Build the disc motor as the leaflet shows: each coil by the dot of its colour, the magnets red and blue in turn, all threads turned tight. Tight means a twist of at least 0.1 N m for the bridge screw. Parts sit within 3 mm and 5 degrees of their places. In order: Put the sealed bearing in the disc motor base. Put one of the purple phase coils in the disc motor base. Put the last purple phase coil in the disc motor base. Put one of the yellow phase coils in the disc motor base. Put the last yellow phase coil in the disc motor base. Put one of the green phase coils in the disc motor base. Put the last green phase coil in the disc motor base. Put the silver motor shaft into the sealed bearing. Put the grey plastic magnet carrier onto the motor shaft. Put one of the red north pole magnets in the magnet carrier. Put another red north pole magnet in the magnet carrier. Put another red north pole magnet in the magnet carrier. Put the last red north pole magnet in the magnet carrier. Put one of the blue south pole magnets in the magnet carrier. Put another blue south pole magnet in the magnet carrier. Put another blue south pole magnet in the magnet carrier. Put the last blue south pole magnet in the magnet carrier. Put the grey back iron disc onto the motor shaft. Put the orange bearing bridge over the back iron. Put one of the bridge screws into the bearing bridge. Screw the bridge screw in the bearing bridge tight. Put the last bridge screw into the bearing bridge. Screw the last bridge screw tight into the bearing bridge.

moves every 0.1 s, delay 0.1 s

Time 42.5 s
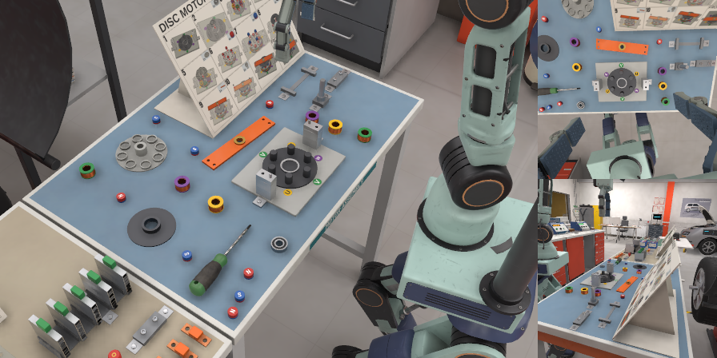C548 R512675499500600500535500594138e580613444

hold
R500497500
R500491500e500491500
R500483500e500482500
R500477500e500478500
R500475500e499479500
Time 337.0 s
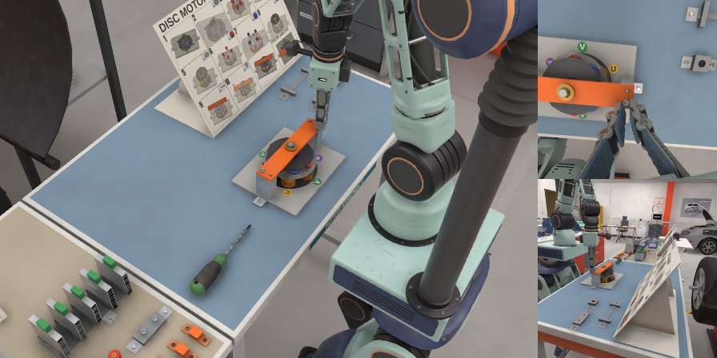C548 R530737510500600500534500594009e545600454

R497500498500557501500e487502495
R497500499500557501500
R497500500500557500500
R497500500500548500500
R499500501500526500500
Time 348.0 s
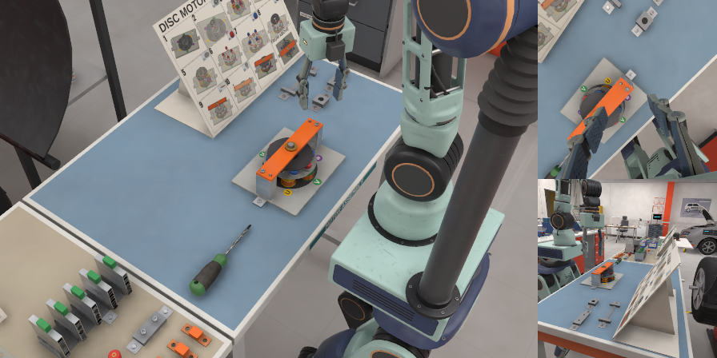C548 R529714507500600500591500542070e557595440

R499491492499472499500
R500498492500474499500
R500504493500480500500
R500506495500487500500
R500505498499493500500
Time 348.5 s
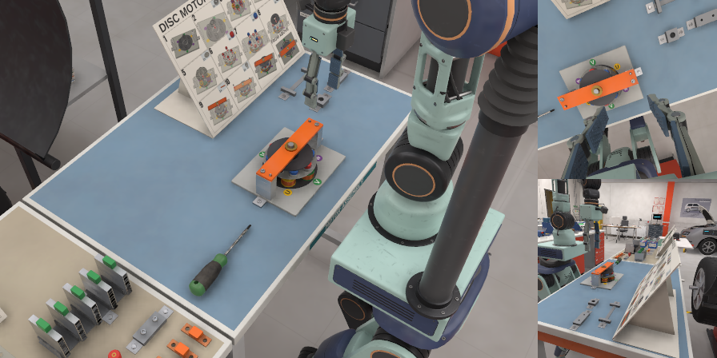C548 R529709503500600500561500579070e563595435

hold
R500500500500500500500
hold
R500500500
hold
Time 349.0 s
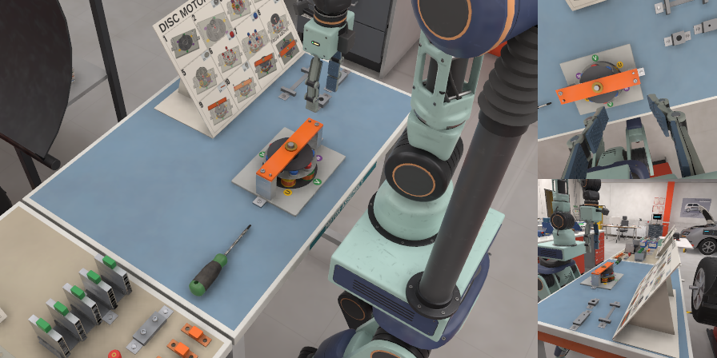C548 R529710502500600500556500583070e563595436

hold
hold
hold
hold
hold
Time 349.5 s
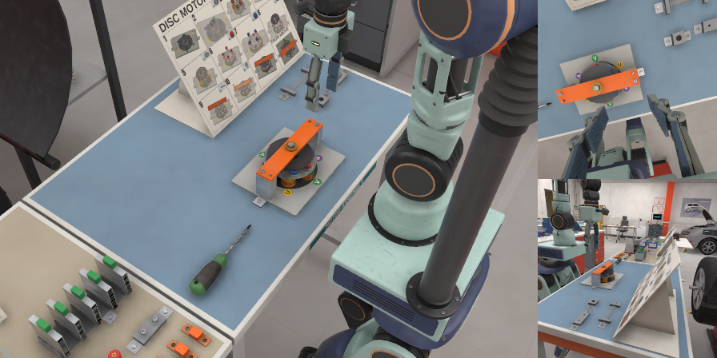C548 R529710502500600500556500583070e563595436

hold
hold
hold
hold
hold
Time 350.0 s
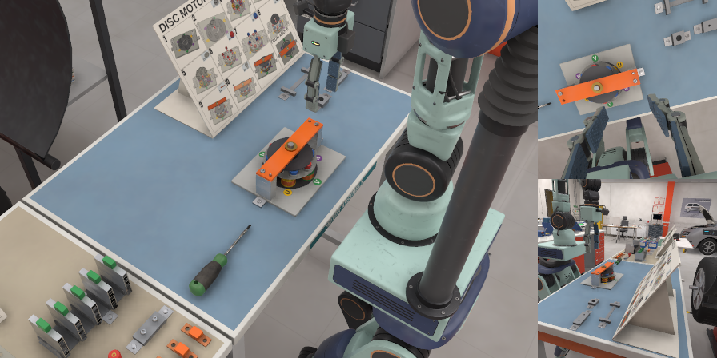C548 R529710502500600500556500583070e563595436

done
